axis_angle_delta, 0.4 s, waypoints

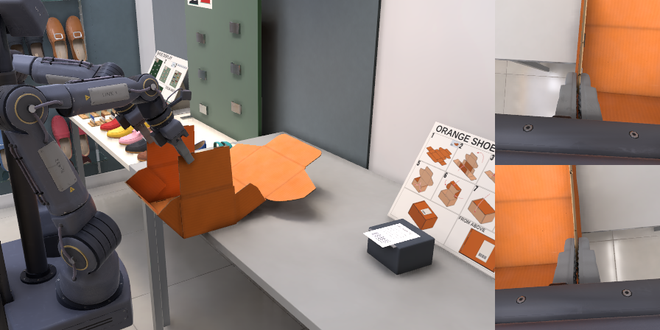R 364 -103 222, 48 -8 -88, -3 -100 8, 2. L 350 118 217, 49 10 -86, -2 -99 -12, 2. Base. Camera -227 -1323 738, 50 78 -37, 84 -54 -1

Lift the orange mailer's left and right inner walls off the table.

right position: -0.1 -10.7 -1.8; rotation: 1.00 -0.01 0.02 26.2; gripper: 0.0
left position: -0.1 0.0 -0.1; rotation: -0.52 0.80 0.29 1.2; gripper: 0.0
